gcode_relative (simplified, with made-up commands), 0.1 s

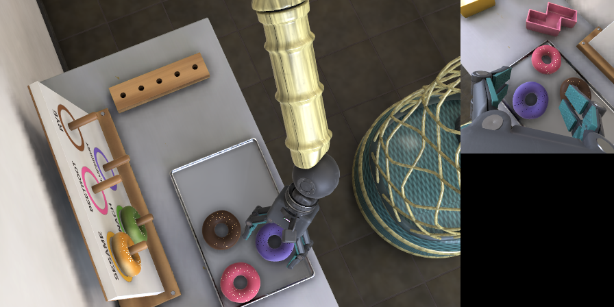R 710 119 83, 43 34 -84, 61 -79 -1, 98. Camera 843 234 1428, -8 -24 -97, -95 32 0

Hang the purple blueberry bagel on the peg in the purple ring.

G91 G1 X0.4 Y-0.1 Z-0.3
